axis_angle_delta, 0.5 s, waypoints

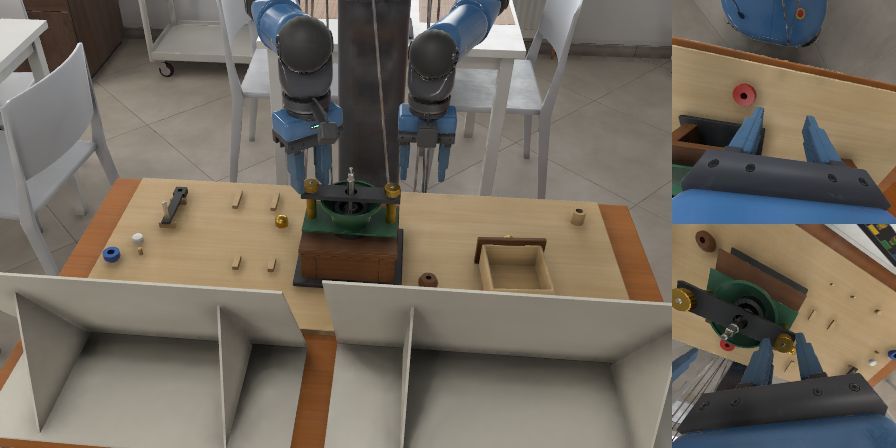R 525 -69 174, 0 0 -100, 59 -80 0, 33. L 381 112 100, 0 0 -100, 0 100 0, 55. Base. Camera 1393 53 787, -78 -7 -63, -9 100 0

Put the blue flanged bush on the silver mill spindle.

right position: 1.2 -8.5 3.0; rotation: 0.00 -0.01 1.00 24.9
left position: 0.0 0.0 0.0
base: 0.0 0.0 0.0
